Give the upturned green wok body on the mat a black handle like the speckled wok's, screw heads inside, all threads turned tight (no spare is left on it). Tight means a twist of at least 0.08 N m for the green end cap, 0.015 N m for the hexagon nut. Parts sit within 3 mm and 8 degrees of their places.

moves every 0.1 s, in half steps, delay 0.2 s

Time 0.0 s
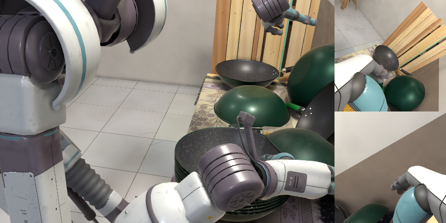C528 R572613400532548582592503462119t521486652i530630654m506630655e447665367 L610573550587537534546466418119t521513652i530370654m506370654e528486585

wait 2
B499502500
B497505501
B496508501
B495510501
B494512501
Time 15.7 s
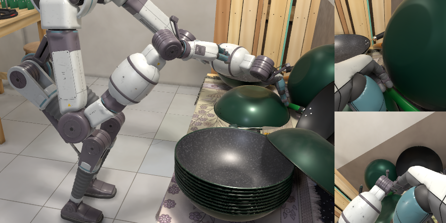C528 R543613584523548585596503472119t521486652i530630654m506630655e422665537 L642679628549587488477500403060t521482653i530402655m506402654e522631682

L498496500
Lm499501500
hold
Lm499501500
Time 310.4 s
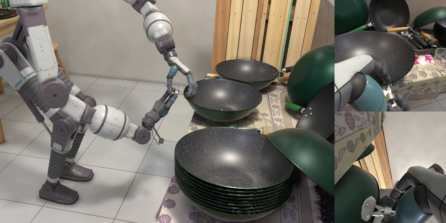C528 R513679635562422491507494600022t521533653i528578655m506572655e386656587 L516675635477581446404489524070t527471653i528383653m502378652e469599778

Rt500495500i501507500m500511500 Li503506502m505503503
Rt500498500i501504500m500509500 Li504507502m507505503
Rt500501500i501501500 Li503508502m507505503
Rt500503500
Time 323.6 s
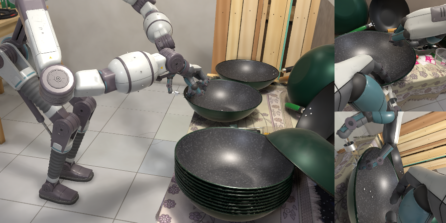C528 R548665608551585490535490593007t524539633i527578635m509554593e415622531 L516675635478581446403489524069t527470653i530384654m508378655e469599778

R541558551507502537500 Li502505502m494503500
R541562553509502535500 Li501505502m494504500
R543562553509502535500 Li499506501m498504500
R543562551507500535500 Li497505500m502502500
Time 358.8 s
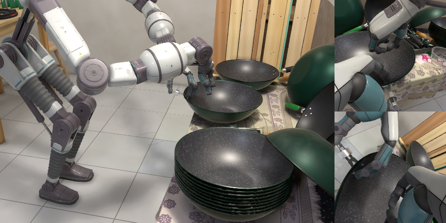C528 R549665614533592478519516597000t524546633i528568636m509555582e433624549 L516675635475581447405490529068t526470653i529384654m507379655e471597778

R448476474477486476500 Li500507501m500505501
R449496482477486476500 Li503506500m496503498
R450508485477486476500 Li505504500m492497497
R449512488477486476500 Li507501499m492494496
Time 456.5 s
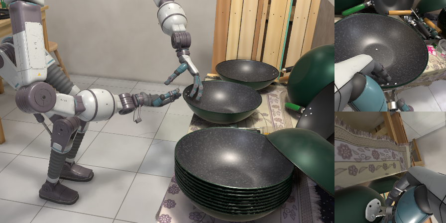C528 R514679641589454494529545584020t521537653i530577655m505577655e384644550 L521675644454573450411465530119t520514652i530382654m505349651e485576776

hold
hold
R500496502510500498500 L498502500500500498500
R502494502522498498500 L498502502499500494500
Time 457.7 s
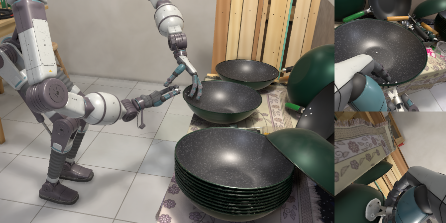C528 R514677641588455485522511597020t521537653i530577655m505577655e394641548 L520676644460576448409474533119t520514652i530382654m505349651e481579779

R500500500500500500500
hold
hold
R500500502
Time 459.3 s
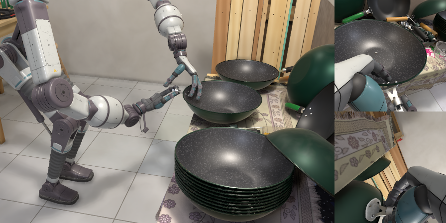C528 R514678641583446485524510597020t521536653i530576654m506577654e397642552 L520676644460576448409475533119t520514652i530382655m505349651e481579779

hold
Li500501500
Li501502501
Li503503502
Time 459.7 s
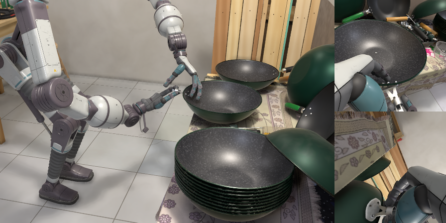C528 R514678641583446485524510597020t521536653i530576654m506577654e397642552 L520676644460576448409475533119t520514652i528381654m505349651e481579779

Li503503502
Li503504502
Li501503500
Rt503514496i500492497 Li498501499
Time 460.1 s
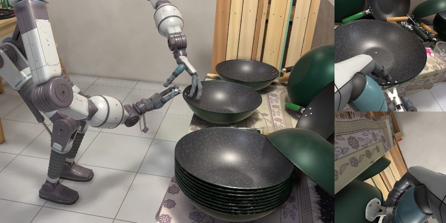C528 R514678641583446485524510597020t521536653i530576654m506577654e397642552 L520676644460576448409475533119t520514652i532383656m505349651e481579779

Li496495498
L500502500i494495497
L502502502i494496497
Li498500499
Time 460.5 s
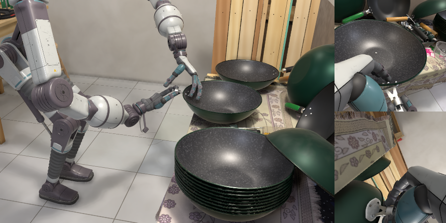C528 R514678641583446485524510597020t521537653i530577654m506577654e397642552 L520677644460576448409475533119t520514652i528380653m505349651e481579779

Li502502501
L500502500i504503502
L502502502
Li503503502
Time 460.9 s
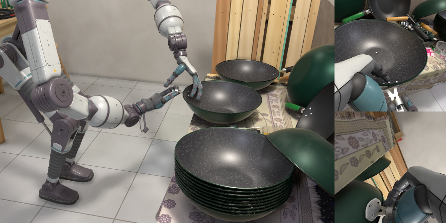C528 R514678641583446485524510597020t521537653i530577654m506577654e397642552 L520677645460576448409475533119t520514652i528380653m505349651e481579779

Li503504502
Li502505502
hold
Li498503500
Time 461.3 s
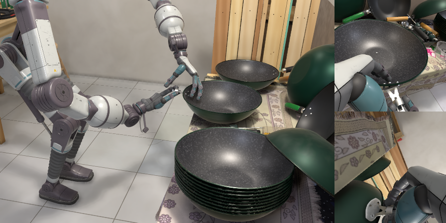C528 R514678641583446485524510597020t521537653i530577654m506577654e397642552 L521677645460576448409475533119t520514652i532383656m505349651e481579779

Li497500499
Li495496498
Li495494497
Li496495497
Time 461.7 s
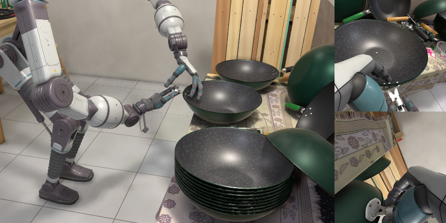C528 R514678641583446485524510597020t521537653i530577654m506577654e397642552 L521677645460576448409475533119t520513652i528381654m505349651e481579779

Li500499499
Li503502501
Li504503502
R500500500500500502500 Li503503502
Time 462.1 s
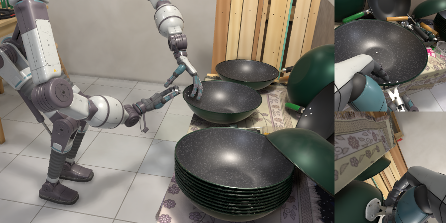C528 R514678641583446485524510597020t521537653i530577654m506577654e397642552 L521677645460576448409475533119t520514652i527379653m505349651e481579779

R498496500502500508500 L500500498
R498492500503498514500 L498498498
R498492500505498515500
R498494502503500514500 L498498498
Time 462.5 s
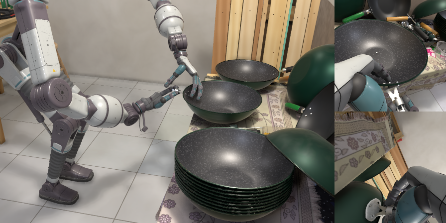C528 R514677641586451484523510597020t521537653i530577654m506577654e396642550 L520677645460576448409474533119t520514652i530382655m505349651e481579779

R500498502500500510500 L498498498
hold
R500500500502496502500
R500500500504496501500
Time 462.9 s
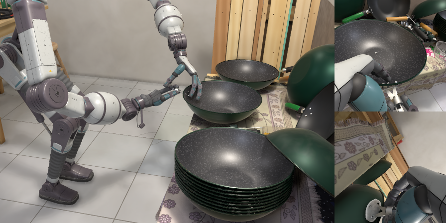C528 R514677641589457484523510597020t521537653i530577654m506577654e394642548 L520676644460576448409475533119t520514652i530382655m505349651e481579779

R502498500502498502500
R502500502498500500500
R502500500
hold
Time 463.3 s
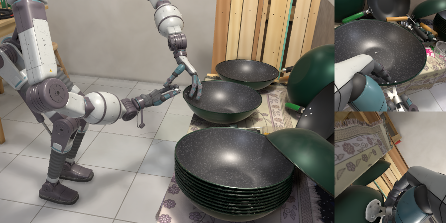C528 R514677642589458485521510597020t521537653i530577654m506577654e394641547 L520676644460576448409475533119t520514652i530382655m505349651e481579779

hold
hold
hold
hold
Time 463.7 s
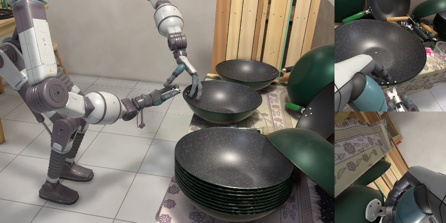C528 R514677641589458485521510597020t521537653i530577654m506577654e394641547 L520676644460576448409475533119t520514652i530382655m505349651e481579779

L500500502
L501502504
L501502504i499501500
R502500502500500498500
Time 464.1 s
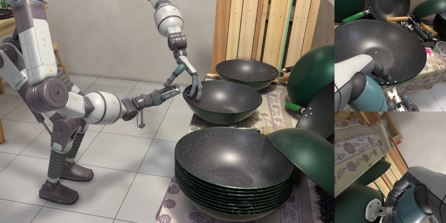C528 R514677641589458485521510597020t521537653i530577654m506577654e394641547 L520677645460576448409475533119t520514652i530382655m505349651e481579779

R502502502
R502502502499502496500 Li499502499
R500502500499502496500
R502502500499500496500 Li500503500
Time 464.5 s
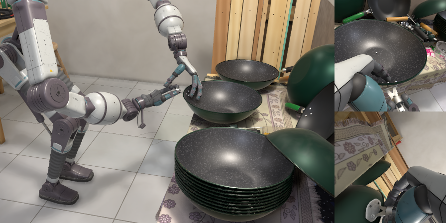C528 R515677642589456485522510597020t521537653i530577654m506577654e395641548 L520677645460576448409475533119t520514652i529382654m505349651e481579779

R502502500499500496500 Li501502501
R502502500499500496500 Li502502502
R500502500499500496500 Li501504502
hold
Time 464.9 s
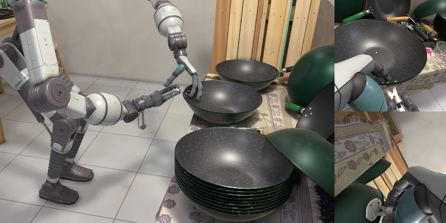C528 R515677642587453485522510597020t521537653i530577654m506577654e396642549 L520677645460576448409475533119t520514652i531382655m505349651e481579779

Li499503501
L498500500i498502500
Li498501499
R502500502502502500500 Li497498498
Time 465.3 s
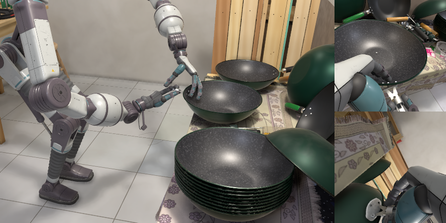C528 R515677642587452485522510597020t521537653i530577654m506577654e396642550 L520676645460576448409475533119t520513652i530383656m505349651e481579779

R502502502502506498500 Li498497498
R501502504502506498500 Li499498499
R501502504504506497500 Li501501500
R500502502504506497500t503513497i499493498 Li503503502
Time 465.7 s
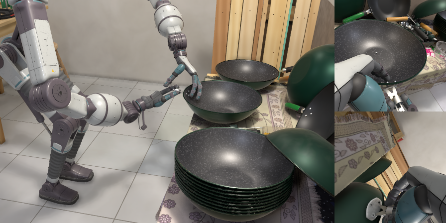C528 R515677642585451481526508596020t521537653i530577654m506577654e395643552 L520677645460576448409475533119t520514652i528380653m505349651e480579779

R501502504504506497500t503509498i499495499m500497498 Li504506503
R501500504503508495500t502509498 Li504507503
R503500504503508495500 Li502507502
R501502504 Li499504500
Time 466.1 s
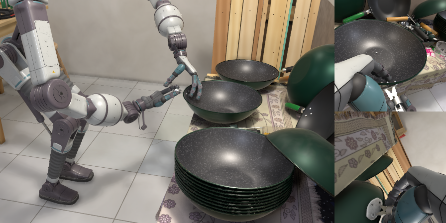C528 R515678642583449475531505595020t523537653i529578654m506576654e395645556 L520677645460576448409475533119t520514652i533385656m505349651e481579779

R500500502 Li495498498
Li493493497
Li493493497
Li494493497
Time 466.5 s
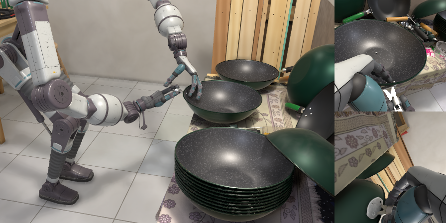C528 R515678643582449474532504595020t523537653i529577654m506576653e395646558 L520677645460576448409475533119t520513652i528382654m505349651e481579779

Rt500510498i500494498 Li500499500
Ri500493498 L504498499500502500500i504502501
L508496500500506500500i504504502
Rt500511497 L509496502i503503501
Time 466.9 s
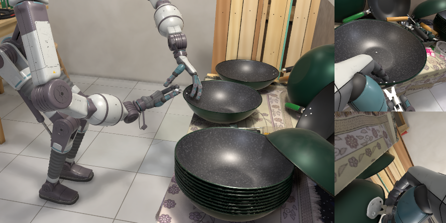C528 R515678643582449474532504595020t522537653i529577654m506576653e395646558 L520676645460576448409475533119t520514652i527379653m505349651e481579779

L507500507
L502504510
hold
R500502502499502496500 L498502502
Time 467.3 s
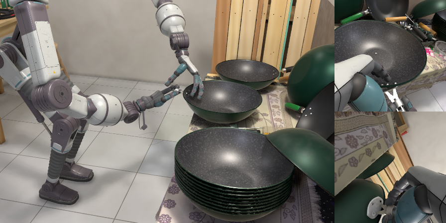C528 R515678643582449474532504595019t522537653i530577654m506577653e395646558 L522676647459576449410475535119t520514652i529382654m505349651e482577779

R500504502499504494500
R502504502496504493500
R502504502496504493500
R503504504497506495500
